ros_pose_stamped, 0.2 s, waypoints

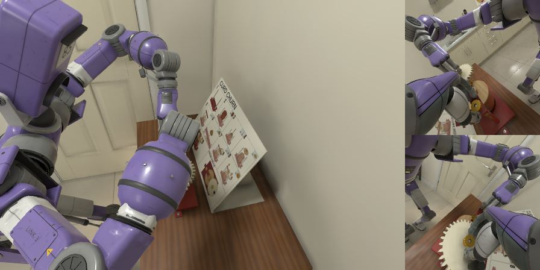R 437 -123 214, 1 -7 -100, -11 99 -7, 33, tips 15 22 124, 24 70 126, 7 70 125, -10 40 65. L 437 49 203, -1 2 -100, 13 99 2, 33, tips 15 -23 124, 24 -71 125, 6 -71 125, -10 -40 65. Base. Camera 431 -579 740, 15 72 -68, 98 -21 0
right_pose: {position: {x: 0.4367, y: -0.1231, z: 0.2142}, orientation: {x: -0.053, y: 0.998, z: -0.037, w: 0.003}}
right_gripper: {position: 0.0332}
right_thumb: {thumb_x: 0.0148, thumb_y: 0.0222, thumb_z: 0.1241}
right_index: {index_x: 0.0237, index_y: 0.0703, index_z: 0.1255}
right_middle: {middle_x: 0.0066, middle_y: 0.0704, middle_z: 0.1248}
right_ring: {ring_x: -0.0097, ring_y: 0.0400, ring_z: 0.0652}
left_pose: {position: {x: 0.4368, y: 0.0489, z: 0.2026}, orientation: {x: -0.068, y: -0.998, z: -0.008, w: 0.003}}
left_gripper: {position: 0.0331}
left_thumb: {thumb_x: 0.0150, thumb_y: -0.0227, thumb_z: 0.1244}
left_index: {index_x: 0.0241, index_y: -0.0707, index_z: 0.1250}
left_middle: {middle_x: 0.0061, middle_y: -0.0710, middle_z: 0.1253}
left_ring: {ring_x: -0.0099, ring_y: -0.0398, ring_z: 0.0652}
base: {forward: 0.0000, left: 0.0000, turn_left: 0.000}

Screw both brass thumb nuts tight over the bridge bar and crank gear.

right_pose: {position: {x: 0.4370, y: -0.1225, z: 0.2140}, orientation: {x: -0.278, y: 0.960, z: -0.035, w: 0.011}}
right_gripper: {position: 0.0334}
right_thumb: {thumb_x: 0.0150, thumb_y: 0.0218, thumb_z: 0.1237}
right_index: {index_x: 0.0237, index_y: 0.0702, index_z: 0.1256}
right_middle: {middle_x: 0.0066, middle_y: 0.0703, middle_z: 0.1248}
right_ring: {ring_x: -0.0097, ring_y: 0.0404, ring_z: 0.0659}
left_pose: {position: {x: 0.4362, y: 0.0487, z: 0.2034}, orientation: {x: 0.157, y: -0.988, z: -0.001, w: 0.002}}
left_gripper: {position: 0.0330}
left_thumb: {thumb_x: 0.0148, thumb_y: -0.0230, thumb_z: 0.1244}
left_index: {index_x: 0.0241, index_y: -0.0708, index_z: 0.1250}
left_ring: {ring_x: -0.0099, ring_y: -0.0399, ring_z: 0.0654}
base: {forward: -0.0002, left: 0.0000, turn_left: 0.000}
